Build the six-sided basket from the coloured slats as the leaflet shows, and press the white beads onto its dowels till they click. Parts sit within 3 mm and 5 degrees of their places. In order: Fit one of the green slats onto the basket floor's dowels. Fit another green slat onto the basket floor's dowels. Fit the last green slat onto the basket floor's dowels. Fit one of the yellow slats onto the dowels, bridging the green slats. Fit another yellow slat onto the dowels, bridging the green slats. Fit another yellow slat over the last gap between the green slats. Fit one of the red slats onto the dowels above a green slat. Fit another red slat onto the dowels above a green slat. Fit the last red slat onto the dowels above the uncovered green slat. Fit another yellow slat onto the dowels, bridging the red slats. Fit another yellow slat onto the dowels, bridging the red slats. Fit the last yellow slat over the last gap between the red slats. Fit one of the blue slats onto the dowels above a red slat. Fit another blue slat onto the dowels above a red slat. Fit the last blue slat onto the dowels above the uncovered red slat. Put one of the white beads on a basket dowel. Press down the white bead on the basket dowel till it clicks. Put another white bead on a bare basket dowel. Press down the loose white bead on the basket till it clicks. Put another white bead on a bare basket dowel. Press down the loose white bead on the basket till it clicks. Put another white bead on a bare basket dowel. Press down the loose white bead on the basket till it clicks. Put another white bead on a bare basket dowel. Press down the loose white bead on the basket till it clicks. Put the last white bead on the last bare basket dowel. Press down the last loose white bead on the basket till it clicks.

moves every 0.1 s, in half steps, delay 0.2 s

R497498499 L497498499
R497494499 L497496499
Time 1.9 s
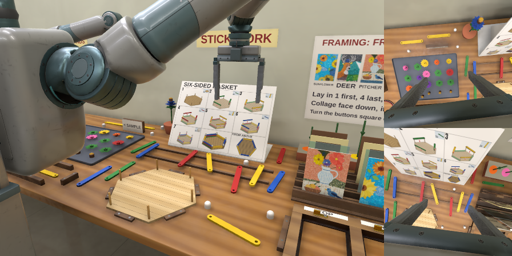C519 R539549458500600500592500460128e546459376 L423549525500600500592500460128e340501529

R497486499e500488506 L497488499e503490501
R497472499e500476506 L497474499e503478501
R497458499e500460506 L497458499e503462501
R497446497e500450506 L497446499e503452501
R497434497e498442505 L497434499e502442499
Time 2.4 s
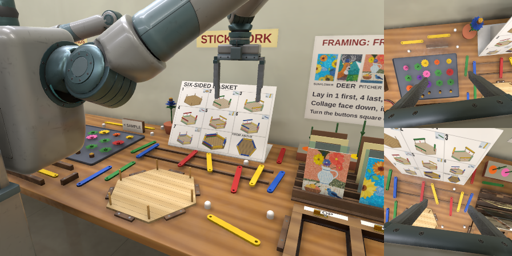C519 R539546458500600500592500460128e546456376 L423546525500600500592500460128e340498529

R497432499e498440505 L497432499e502440499
R497432499e498440505 L497434497e502442499
R497438499e498442507 L497438497e503444501
R497442499e500444506 L497444499e503446501
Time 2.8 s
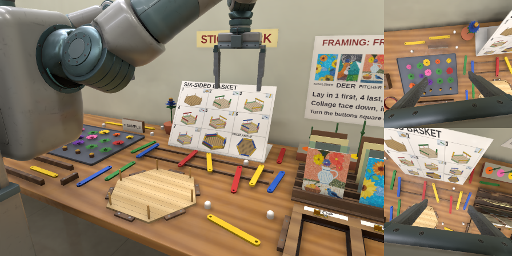C519 R539537458500600500592500460128e545446375 L423536525500600500592500460128e340488529

R497444499e501444508 L497444499e503446501
R497440499e500442506 L497440499e503444501
R497438499e500442506 L497438499e503444501
R497438499e498442507 L497440499e503444501
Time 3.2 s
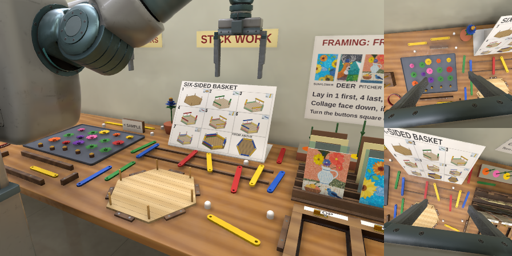C519 R539527458500600500592500460128e545437375 L423527525500600500592500460128e341479529

R497444499e501444508 L497444499e503448501
R497442499e501444508 L497444499e503446501
R497442499e501442508 L497442499e503446501
R497438499e500442506 L497440499e502442499
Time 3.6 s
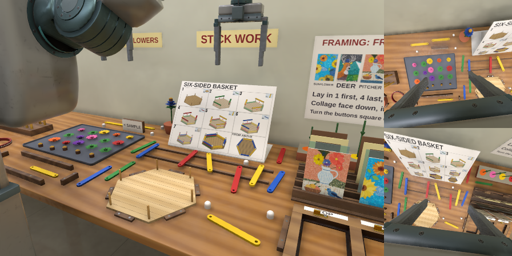C519 R539518458500600500592500460128e545428375 L423518525500600500592500460128e341470529

R497440497e498442507 L497442497e502444499
R497442497e498444507 L497444497e502446499
R497448497e501446508 L497448497e503450501
R497456499e504450511 L497456499e501454502
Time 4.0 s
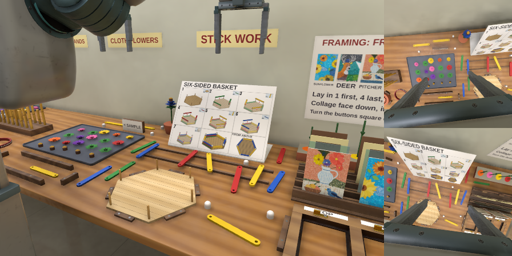C519 R539508458500600500592500460128e545418375 L423507525500600500592500460128e341460529

R497468499e503462512 L497470499
L497484499
hold
hold
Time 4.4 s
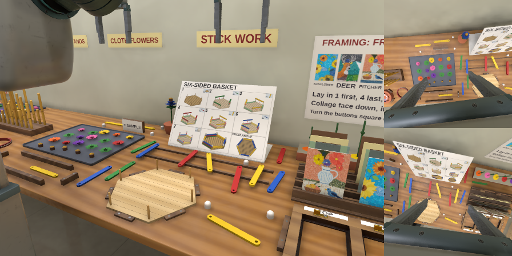C519 R539502458500600500592500460128e546411376 L423502525500600500592500460128e340454530

hold
hold
R499496496
R500496494
R505494490502502499500
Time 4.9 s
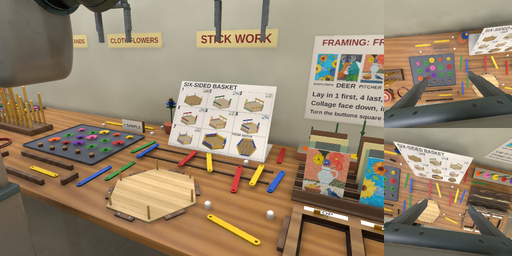C519 R539502458500600500592500460128e546411375 L423502525500600500592500460128e340454530

R508494486502504499500
R512492480
R515492477502504499500e501500480
R517490472502506499500e499500477
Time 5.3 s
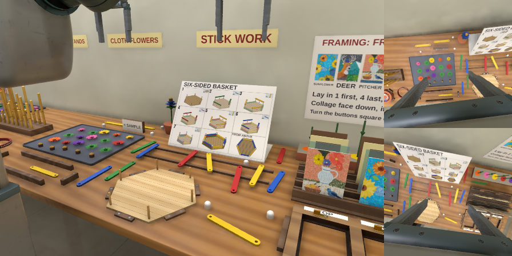C519 R541501456500600501591500458128e546412373 L423502525500600500592500460128e340454530

R518490469502506499500e500502472
R520490464502508499500e501506465
R521490461503508501500e502510461
R523492459503508501500e501510459
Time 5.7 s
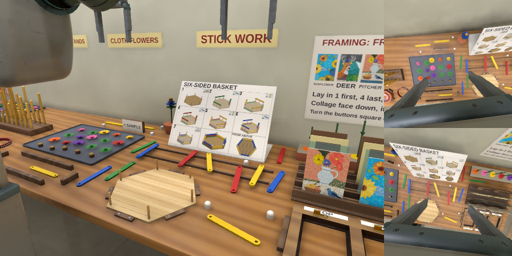C519 R545500451500600502589501455128e546413367 L423502525500600500592500460128e340454530

R522494457503508503500e501514454
R520496453503508503500e502518452
R518498452503508503500e504522449
R517500450503508503500e504524449
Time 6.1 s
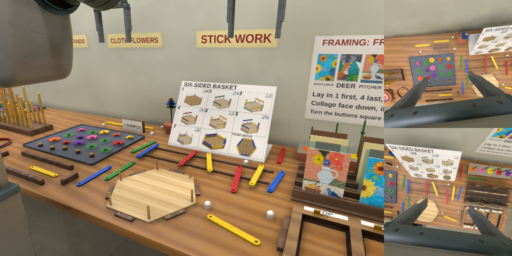C519 R549499444499600504587503451128e547415358 L423502525500600500592500460128e340454530

R515504451504506505500e503528447
R513506452504506505500
R509510451505506507500
R505514453505506507500
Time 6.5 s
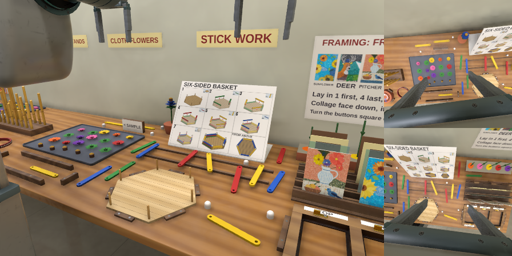C519 R552501436496600507585507448128e547420348 L423502525500600500592500460128e340454530

R502518456506504509500
R497522460506504509500
R492524464504502511500
R486528471504500511500
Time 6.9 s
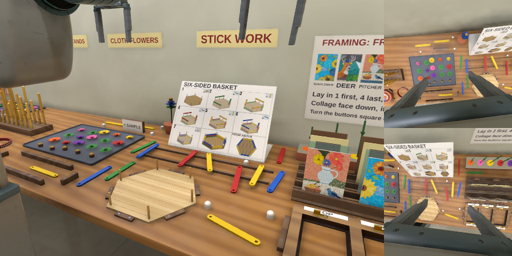C519 R552504429491599511583513446128e548429338 L423501525500600500592500460128e340454529

R482530477504498511500e512562470
R477532481506496510500e512570471
R473532487507494512500e515576479
R469534493507492512500e516578485
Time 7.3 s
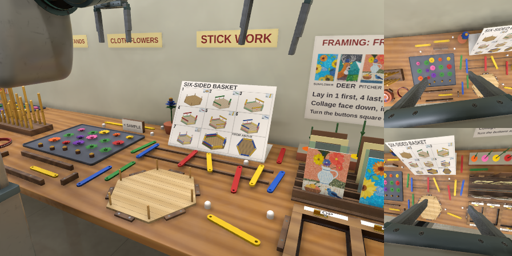C519 R550509426485598514582521447128e549439332 L423501525500600500592500460128e340454529

R466534501505490513500e519576499
R461532509506488510500e521582509
R456530515506486510500e521584511
R452528519506484510500e522582517
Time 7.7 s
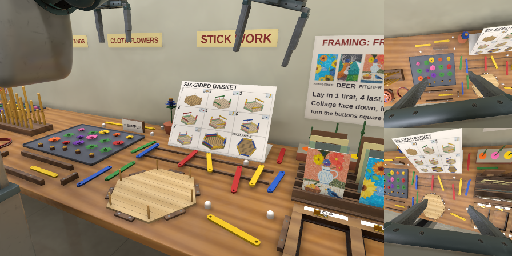C519 R546514426478596516583527452128e551450330 L423502525500600500592500460128e340454530

R449526524506482509500e524578527
R449522529505480507500e524572538
R447518534505478507500e524568544
R445514535506476504500e522562551
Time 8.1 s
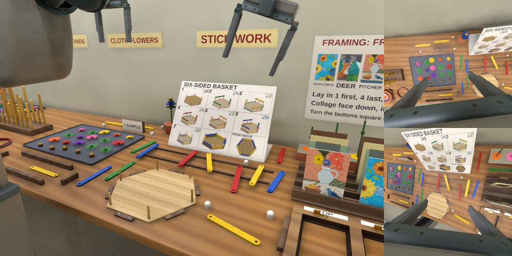C519 R539519430471594517586533461128e555462333 L423501525500600500592500460128e340454530

R446512536506476504500e523556553
R446508536505474502500e522548560 Le502498499
R446504538504474500500e522540567
R444500539504472499500e522532573
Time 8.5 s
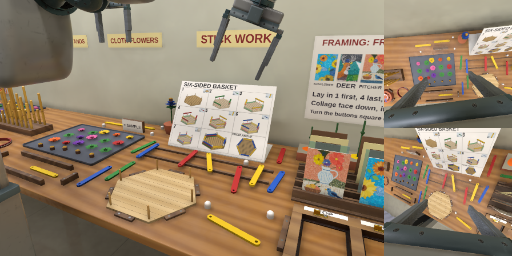C519 R530521436467593516589536474128e558470341 L423501525500600500592500460128e340454530

R444496539503470497500e521524580
R450494537502472495500e519512574
R453490534502474493500e515508576
R456488530503474490500e513498572
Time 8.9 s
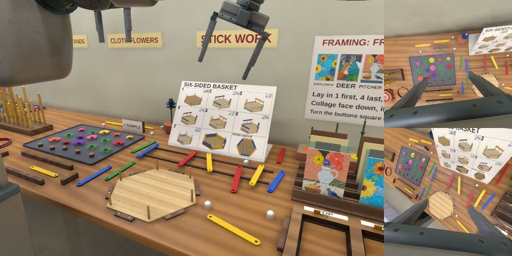C519 R521522443466593512593535490128e561475352 L423502525500600500592500460128e340454529

R457486528502474488500e511494573
R461486526502474488500e510486569
R465484525501476487500e508480570
R470484522501476487500e507474568
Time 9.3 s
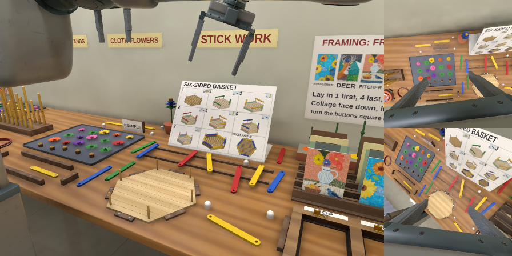C519 R516520447470595508595530503128e563474363 L423501525500600500592500460128e340454529

R473482519499478486500e503472563 Le504502500
R476482516499478486500e502470559
R479480513499480486500e500470556
R481480512500482485500e498466550
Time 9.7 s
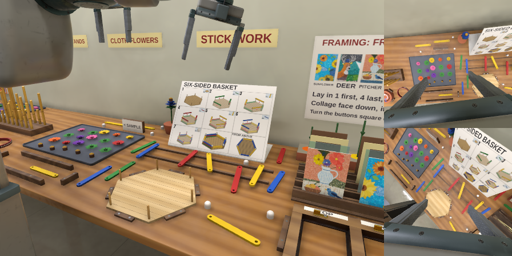C519 R511517451477597504596522517128e564469373 L423501525500600500592500460128e340454529

R485480510500484485500e496464549
R487482510500484483500e496460545
R490482508499486486500e495460541
R492482507499488486500e494464539
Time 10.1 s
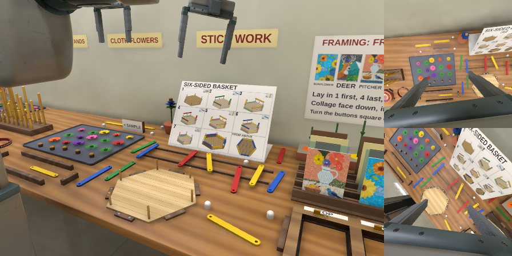C519 R509515453484599502596515525128e563464380 L423502525500600500592500460128e340454529

R494482507499488487500e492466535
R495484504499490487500e493468531
R497486503499490487500e495474526
R496486501498492490500e494476524
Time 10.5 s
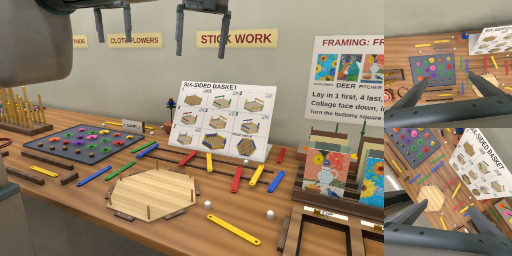C519 R508512454492600501595507531128e562458385 L423502525500600500592500460128e340454529

R496488501499494492500e495478519
R498488501499496492500
R498490501500496494500
hold
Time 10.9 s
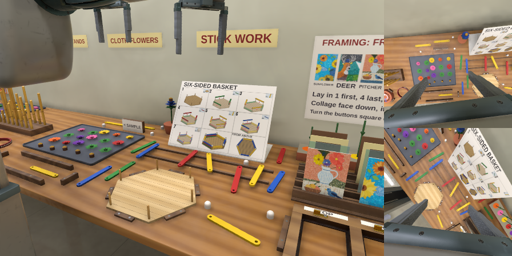C519 R508511455497600500594503535128e562454388 L423501525500600500592500460128e340454529

R497494499501498497500
hold
hold
hold
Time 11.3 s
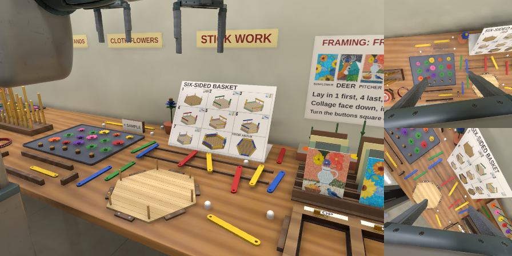C519 R509510455499600500593501536128e561453389 L423501525500600500592500460128e340454529

hold
hold
R495498498
hold
hold
R495496498
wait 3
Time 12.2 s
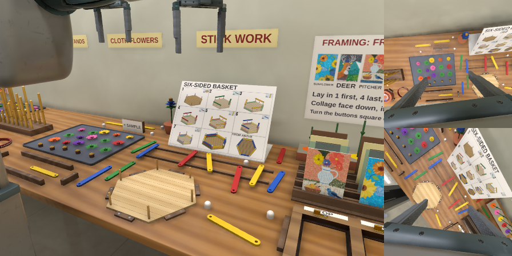C519 R508510455499600500593501536128e561453389 L423501525500600500592500460128e340454529

hold
B498496501
B495489503
B491478506
R503500492500500500500 B486468508
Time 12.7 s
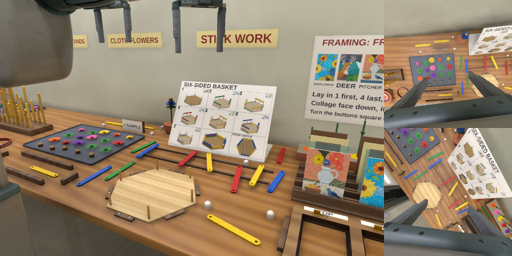C519 R508510454500600500593500536128e563453388 L423502524500600500592500460128e341454528

B482459510
B479452512
B477446514
B475442515
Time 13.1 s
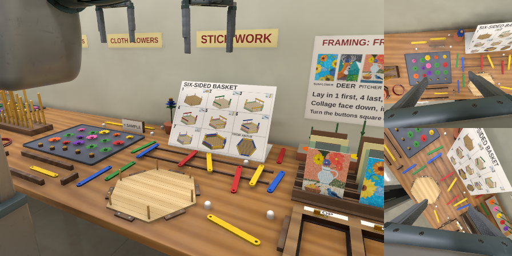C519 R521510442500600500592500539128e574453380 L433501509500600500593500463128e349454513

B473439516
B473436516
B473436516
B474438516
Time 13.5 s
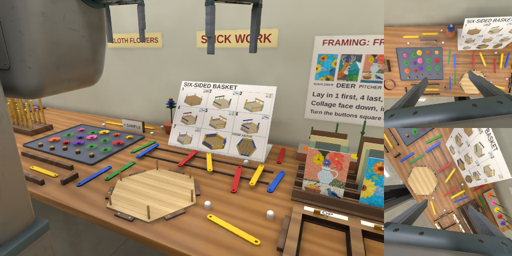C519 R535510429500600500590500543128e593453368 L444502493500600500594500467128e362454491

B474441515
B476446514
B479452513
B483460511
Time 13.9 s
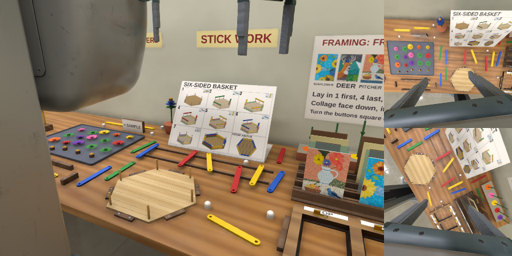C519 R554510414499600500588501548128e612453357 L460501473500600500596500472128e376454470

B486468508
B490478505
B494487503
hold
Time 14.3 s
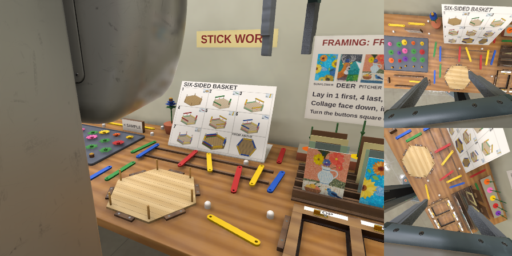C519 R562510408499600500587501549128e623453352 L468501465500600500596500474128e384454458

hold
hold
hold
hold
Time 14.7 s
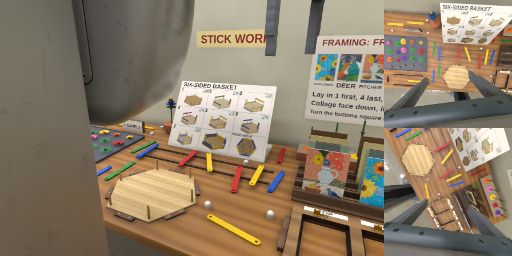C519 R561510408500600500587500550128e624453351 L467502465500600500597500474128e385454457

hold
hold
hold
hold
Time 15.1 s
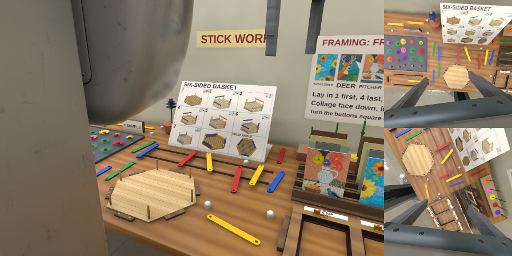C519 R562510407500600500587501550128e624453351 L468501464500600500597500474128e385454457

R507510512500498500460
R522526528497496499460
R545550553494486496460
R564570576491476493460
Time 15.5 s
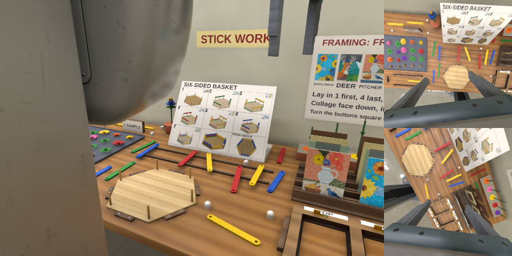C519 R563511409500600499586501550088e624454351 L467501464500600500597500474128e385454457

R579586591487466490462
R586594599486460486500e475534574
R590596602485456484500e472532577
R590596604486456482500e464532587
